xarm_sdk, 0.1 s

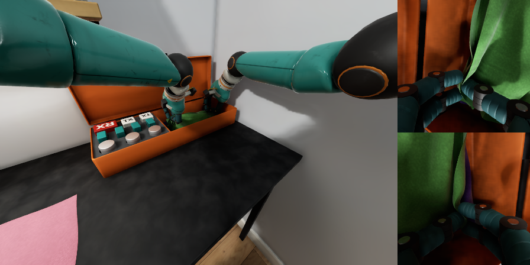R 726 -212 39, 53 22 -82, 76 30 57, 0, tips 0 -8 144, 12 2 146, -12 4 144. L 666 -41 48, 59 9 -80, -73 -36 -58, 0, tips 0 6 143, 12 -9 145, -12 -8 146. Base. Head -15 35. Camera 193 -23 296, 79 -21 -57, -26 -97 0
right.set_servo_cartesian([726.3, -211.8, 39.0, 145.3, -0.4, 111.8])
right.set_gripper_position(0)
right.move_thumb(0.0, -8.4, 143.8)
right.move_index(11.5, 2.2, 145.9)
right.move_middle(-11.5, 4.2, 144.1)
left.set_servo_cartesian([666.2, -40.6, 48.2, -144.1, -8.7, -69.7])
left.set_gripper_position(0)
left.move_thumb(0.0, 6.4, 143.4)
left.move_index(11.5, -8.9, 144.6)
left.move_middle(-11.5, -7.7, 145.5)
base.move(0.0, 0.0, 0.0)
head.move(-14.9, 35.1)

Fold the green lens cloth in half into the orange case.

right.set_servo_cartesian([727.6, -211.1, 36.0, 144.6, -0.5, 111.3])
right.move_thumb(0.0, 3.6, 137.8)
right.move_index(11.5, -8.8, 140.5)
right.move_middle(-11.5, -1.7, 141.2)
left.set_servo_cartesian([667.5, -39.8, 45.3, -143.5, -8.7, -70.0])
left.move_thumb(0.0, -3.8, 138.2)
left.move_index(11.5, -2.3, 141.8)
left.move_middle(-11.5, 2.9, 140.8)
base.move(-0.1, 0.1, 0.0)
